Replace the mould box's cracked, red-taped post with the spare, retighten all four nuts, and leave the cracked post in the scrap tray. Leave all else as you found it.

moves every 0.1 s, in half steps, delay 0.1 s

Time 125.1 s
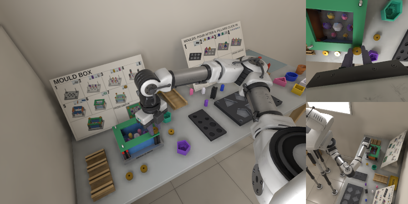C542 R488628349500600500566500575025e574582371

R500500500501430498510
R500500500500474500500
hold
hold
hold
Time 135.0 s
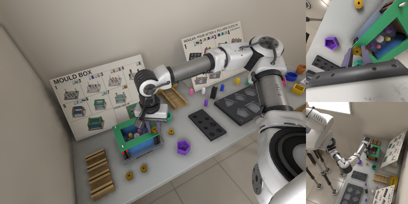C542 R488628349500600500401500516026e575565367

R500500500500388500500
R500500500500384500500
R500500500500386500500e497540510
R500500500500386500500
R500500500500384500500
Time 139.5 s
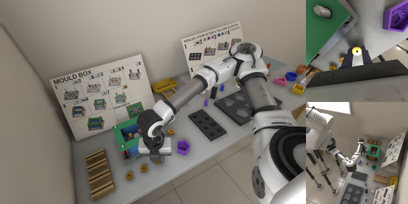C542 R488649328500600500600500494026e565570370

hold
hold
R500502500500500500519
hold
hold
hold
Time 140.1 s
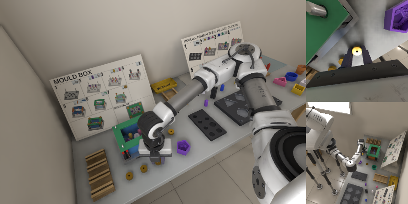C542 R488651328500600500600500494034e564570370

hold
hold
R500494500
R500482500
R500462500
R500438500
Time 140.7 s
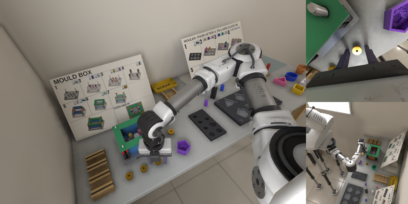C542 R488649328500600500600500494045e565570370

R500432500
R500442500
R500452500500506500500
R500456500500516500500e508486493
R499444502498532499500e504500498
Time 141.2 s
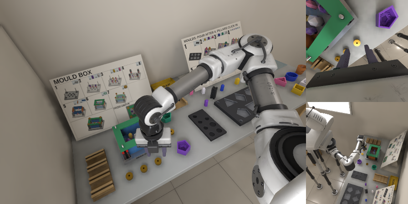C542 R488634328500600500600500492045e568562368

R493422505498548499500e500506503
R479416517500562500505e487496500
R462426532500570500500e477478494
R447450545500570500500e462492500
R438478553500564500500e453502504
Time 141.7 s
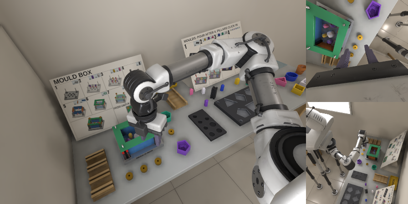C542 R484615332500600500585500448045e566560367

R444512548500558500500e460502502
R462540532502552501500e476502501
R480548515502542501500
R493540505502528501500
R500526500500514500500
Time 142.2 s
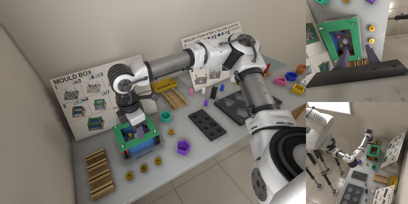C542 R472618342500600500549500413050e558561368

hold
hold
R500500500502500501500
hold
R500500500500500500500
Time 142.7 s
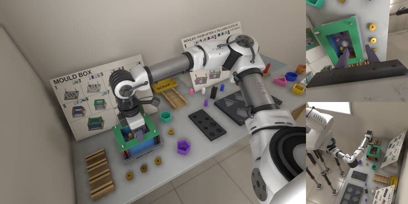C542 R472622342500600500543500410050e558562368

hold
hold
R500510503
R500520503
R500530503
R499536502
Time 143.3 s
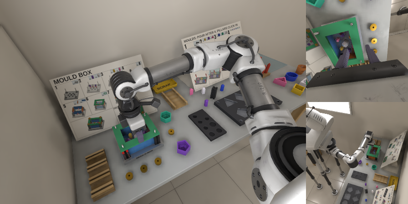C542 R472624342500600500543500410050e558563368

R500534500
R500526500500500500460
R500512500500500500460
R500504500500500500460
R500500500500500500460
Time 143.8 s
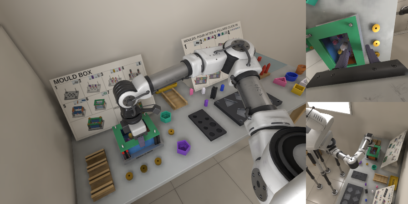C542 R472631342500600500543500410046e557566369

R500500500500502500468
hold
hold
R499500502500500500500
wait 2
R500486500
R502472501
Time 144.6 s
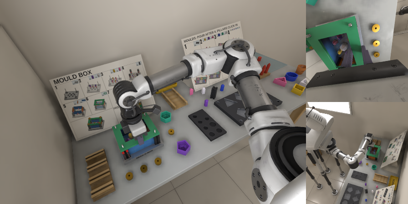C542 R472631342500600500543500410027e557566369

R502458501
R504450501
R522454505
R545466510
R576482517
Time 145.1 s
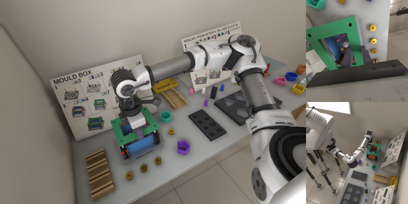C542 R474621343500600500542500409027e560561368

R599494522
R615500525
R620500526
R623500525
R624500527
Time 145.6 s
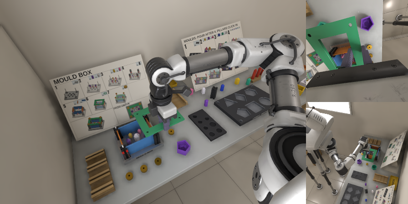C542 R501618348500600500542500409027e589564362

R624500527
R621500527
R621500527
R619502527e594522403
R602514522e574506406
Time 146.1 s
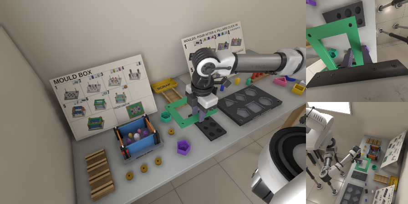C542 R533618355499600500542500409027e622573343

R579530516e553512427
R548560510
R522586507
R508594503
R502586501
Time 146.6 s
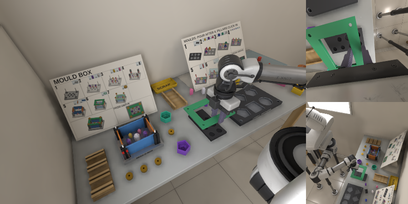C542 R551631359500600500542500409027e635581327

R500564500
R498544499
R500530500
R500520500
R500510500
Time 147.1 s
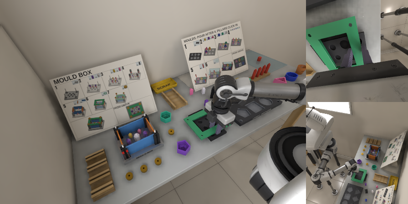C542 R552647359500600500543500409027e636588327

hold
hold
R500504500500498500519
hold
hold
hold
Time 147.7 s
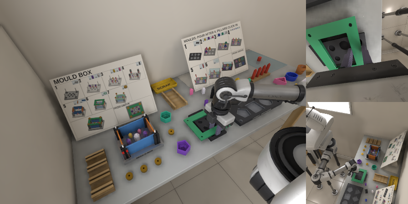C542 R552648359500600500543500410027e636589327

R500502500
hold
R500494500500502500500
R500482500500506500500
R500460500500514500500
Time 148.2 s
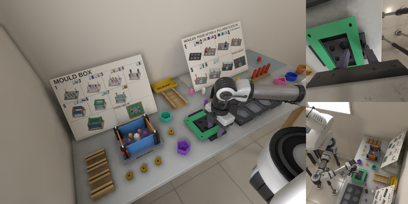C542 R552648359500600500543500410046e636589327

R500436500500520500500
R498412499500528500500
R497392498500536500500
R484390495500540500500
R463406489498542499500
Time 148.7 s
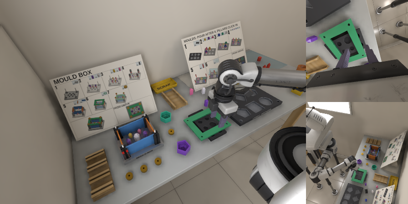C542 R551629359500600500522501402046e635578326

R435432482498542499494
R409460474500542500500
R391482467500540500500e420456579
R382494466499540502504e405476591
R380498464500540503500e394492592
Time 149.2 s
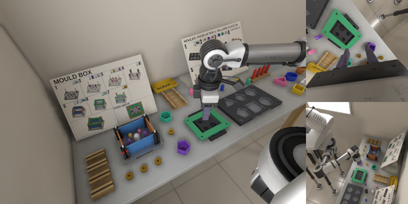C542 R532613353501600500484500401045e620560339

R382498466502540501500e384506592
R382500466502538501500e376506580
R380500464499538502500e370502565
R380498464499540502500e367510556
R383498464502540501500e367504540
